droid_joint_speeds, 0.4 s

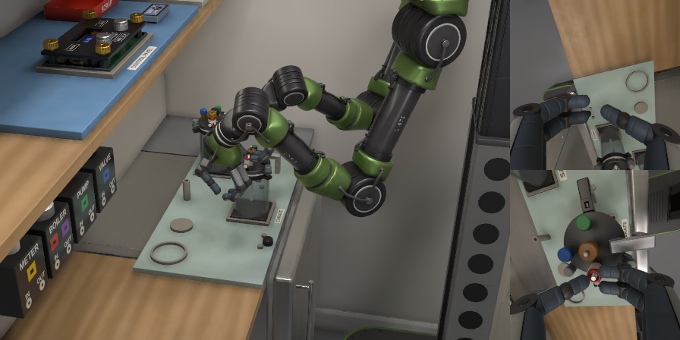R joints -50 21 103 -39 -91 -136, 487 135 202, 15 -2 -99, -98 10 -15, 11, tips 0 -15 129, 12 13 131, -12 12 130. L joints 31 15 123 31 -107 148, 487 400 246, 0 0 -100, 95 -33 1, 13, tips 0 16 129, 12 -15 131, -12 -15 130. Torso joints 699. Base. Camera 124 1795 1117, 18 -85 -49, -98 -21 0

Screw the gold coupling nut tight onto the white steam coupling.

[0.18, -0.05, 0.23, 0.08, -0.27, 0.00, 0.77, 0.000, -0.014, 0.003, 0.000, 0.015, 0.000, 0.000, 0.018, 0.000, 0.00, 0.00, 0.00, 0.00, 0.00, 0.00, 0.89, 0.000, 0.000, 0.000, 0.000, 0.000, 0.000, 0.000, 0.000, 0.000, 0.000, 0.000, 0.000, 0.000]
